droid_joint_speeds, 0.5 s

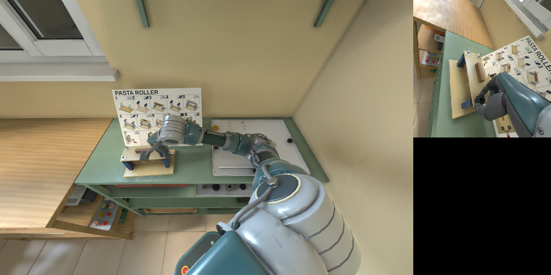R joints 34 43 -39 126 37 -87 37, 483 -107 125, -1 -1 -100, 96 28 -1, 9, tips 15 31 124, 15 65 125, 6 44 67, -10 40 59, -21 40 54. Torso joints 722. Base. Head -39 50. Camera 113 -52 619, 50 -40 -77, -63 -78 0

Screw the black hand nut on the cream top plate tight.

[0.02, 0.10, 0.02, -0.04, 0.25, 0.21, -0.33, 0.87, -0.008, -0.029, 0.006, -0.005, 0.036, 0.010, 0.000, 0.000, 0.002, 0.000, -0.002, 0.005, -0.001, 0.000, 0.002, 0.000, 0.000, 0.000, 0.000, 0.00, 0.00]
